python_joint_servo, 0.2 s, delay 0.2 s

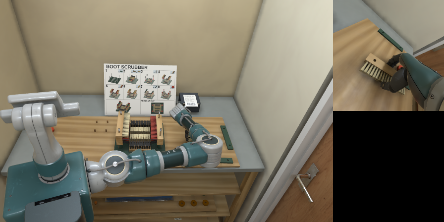R joints 114 95 -128 94 52 -88 111, 348 -636 40, 0 1 -100, -28 -96 -1, 53, tips 15 14 125, 23 82 125, 6 82 125, -10 41 62, -21 39 56. Torso joints 684. Base. Camera -437 -106 996, 70 -32 -64, -36 -93 7
arm.servo_j([1.996, 1.662, -2.241, 1.633, 0.900, -1.534, 1.932])
arm.gripper.move(0.053)
arm.move_thumb(0.015, 0.014, 0.125)
arm.move_index(0.023, 0.082, 0.125)
arm.move_middle(0.006, 0.082, 0.125)
arm.move_ring(-0.010, 0.041, 0.062)
arm.move_little(-0.021, 0.039, 0.056)
torso.move(0.684)
base.move(0.000, 0.000, 0.000)

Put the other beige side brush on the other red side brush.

arm.servo_j([2.018, 1.680, -2.169, 1.653, 0.893, -1.613, 1.878])
arm.gripper.move(0.040)
arm.move_thumb(0.015, 0.027, 0.123)
arm.move_index(0.024, 0.074, 0.124)
arm.move_middle(0.006, 0.074, 0.124)
arm.move_ring(-0.010, 0.041, 0.058)
arm.move_little(-0.021, 0.039, 0.053)
